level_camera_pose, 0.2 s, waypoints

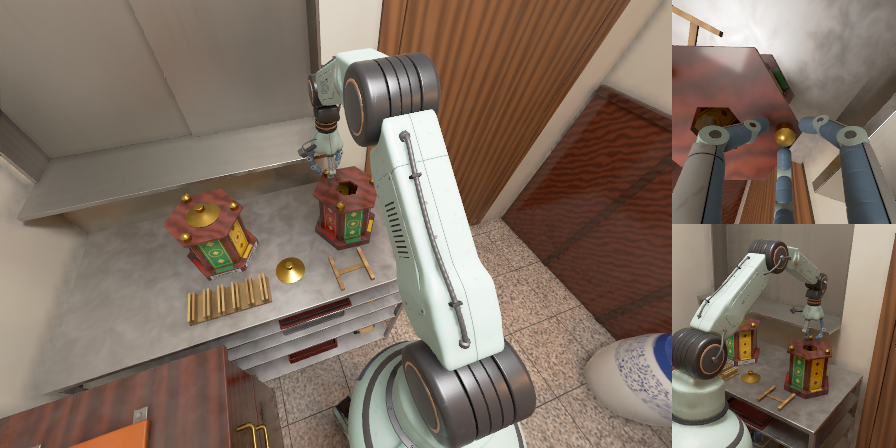R -27 550 652, 0 100 0, -28 0 96, 39, tips 0 -28 147, 24 14 146, -24 14 146. Base. Head -34 51. Camera 756, 0 78 62, 100 0 0
R493637413500600500472500596039t500500500i500500500m500500500 B500500500 E500500

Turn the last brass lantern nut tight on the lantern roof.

R493638413500600500430500572031t500505498i495497498m505497498 E501500
